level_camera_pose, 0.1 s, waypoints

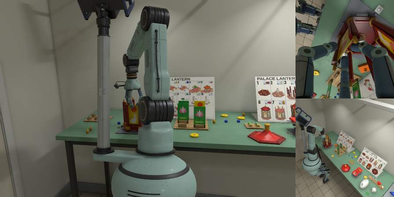R -95 310 1256, 0 100 -4, 21 4 98, 29, tips 0 -25 146, 19 12 146, -18 11 146. Base. Camera 1274, -1 21 98, 100 4 0
R476577564500600496521504598029t500500500i500500500m500500500 B500500500

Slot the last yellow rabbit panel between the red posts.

R478574564500600496521504598034t500500501i503502500m497502500 B500499500
